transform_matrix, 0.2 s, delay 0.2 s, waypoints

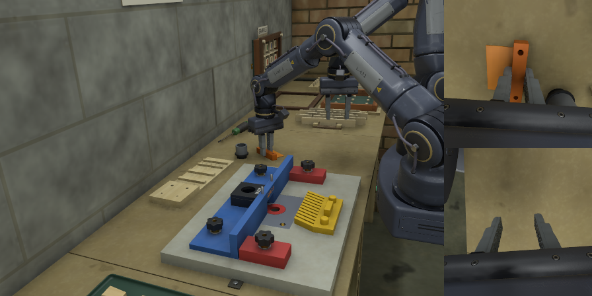R 320 -171 131, -1 0 -100, 96 27 -1, 46. L 533 -91 19, 0 0 -100, 60 80 0, 17. Base. Camera 141 1087 503, 40 -85 -35, -91 -40 -6
right matrix: -0.268 0.963 -0.007 0.320 0.963 0.269 0.004 -0.171 0.006 -0.005 -1.000 0.131; gripper: 0.046
left matrix: -0.802 0.597 -0.003 0.533 0.597 0.802 0.002 -0.091 0.004 0.000 -1.000 0.019; gripper: 0.017
base: 0.000 0.000 0.000

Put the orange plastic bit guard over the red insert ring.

right matrix: -0.271 0.963 -0.007 0.321 0.963 0.271 0.002 -0.171 0.004 -0.006 -1.000 0.131
left matrix: -0.796 0.605 -0.001 0.526 0.605 0.796 -0.001 -0.069 0.000 -0.001 -1.000 0.072; gripper: 0.000
